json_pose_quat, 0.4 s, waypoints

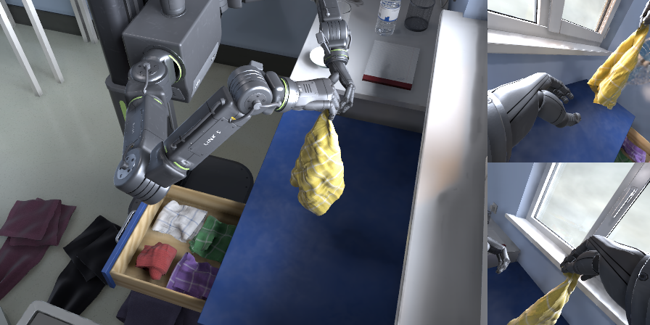R 517 -263 533, 30 41 -86, 82 35 45, 0, tips 13 39 105, 19 43 106, 4 42 107, -10 39 102, -23 40 92. L 502 -78 360, -29 -78 -55, -94 34 0, 29, tips 13 -18 105, 18 -60 105, 3 -60 105, -11 -60 102, -23 -62 92. Base. Camera 606 -992 1217, -23 60 -77, 95 32 -3
{"right": {"position": [0.517, -0.263, 0.533], "rotation": [0.020, 0.507, 0.821, 0.260], "gripper": 0.000, "thumb": [0.013, 0.039, 0.105], "index": [0.019, 0.043, 0.106], "middle": [0.004, 0.042, 0.107], "ring": [-0.010, 0.039, 0.102], "little": [-0.023, 0.040, 0.092]}, "left": {"position": [0.502, -0.078, 0.360], "rotation": [0.387, 0.506, -0.722, 0.270], "gripper": 0.029, "thumb": [0.013, -0.018, 0.105], "index": [0.018, -0.060, 0.105], "middle": [0.003, -0.060, 0.105], "ring": [-0.011, -0.060, 0.102], "little": [-0.023, -0.062, 0.092]}, "base": [0.000, 0.000, 0.000]}

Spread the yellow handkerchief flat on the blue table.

{"right": {"position": [0.508, -0.247, 0.549], "rotation": [0.016, 0.406, 0.867, 0.289], "thumb": [0.015, 0.062, 0.095], "index": [0.016, 0.028, 0.099], "middle": [0.004, 0.033, 0.102], "little": [-0.023, 0.041, 0.092]}, "left": {"gripper": 0.030, "thumb": [0.012, -0.019, 0.105], "middle": [0.003, -0.061, 0.105], "little": [-0.023, -0.062, 0.091]}}
